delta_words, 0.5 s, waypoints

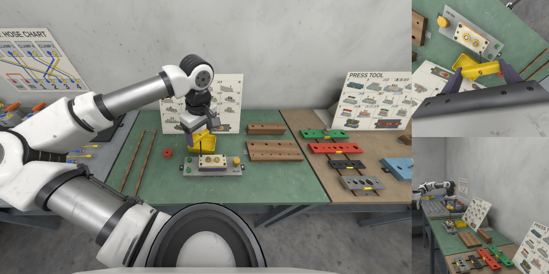R -20 365 322, 1 100 0, -72 1 -70, 79. Base. Head 0 49. Camera 562, 0 75 66, 100 0 0

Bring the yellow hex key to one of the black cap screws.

R up 12 near 37 ccw 13 close 10 B500500500
